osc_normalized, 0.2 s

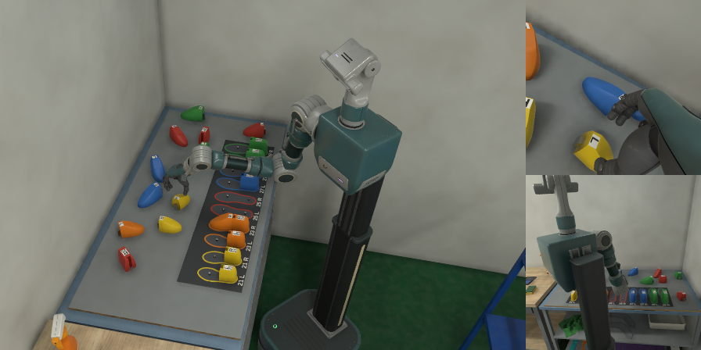R 387 -492 109, 0 0 -100, 49 -87 0, 54, tips 15 12 124, 24 81 125, 6 81 126, -10 40 66, -22 39 59. Base. Camera 1032 780 1519, -47 -56 -68, -80 59 7

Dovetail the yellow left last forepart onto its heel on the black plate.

[-0.007, -0.003, -0.135, 0.000, 0.000, 0.000, -0.13, 0.000, 0.000, 0.000, 0.000, 0.000, 0.000, 0.000, 0.000, 0.000, 0.000, 0.000, 0.000, 0.000, 0.000, 0.000, 0.000, 0.000, 0.000]
